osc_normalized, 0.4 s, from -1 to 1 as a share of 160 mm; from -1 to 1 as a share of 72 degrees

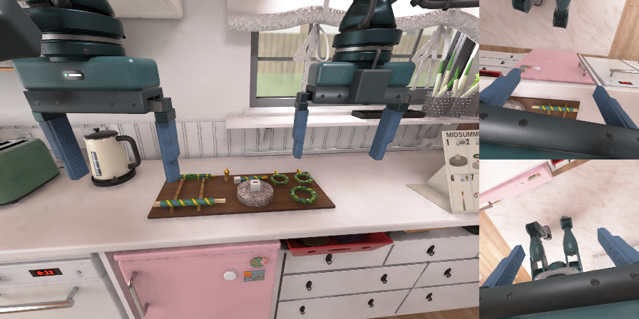R 392 -132 357, 0 0 -100, 0 -100 0, 110. L 312 158 359, 1 0 -100, 0 100 0, 110. Base. Head 3 26. Camera 117 5 470, 90 5 -44, 5 -100 0

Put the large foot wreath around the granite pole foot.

[0.000, 0.000, 0.000, 0.000, 0.000, 0.000, -1.00, 0.000, 0.000, 0.000, 0.000, 0.000, 0.000, -1.00, 0.550, -0.062, 0.036, 0.000, 0.000]
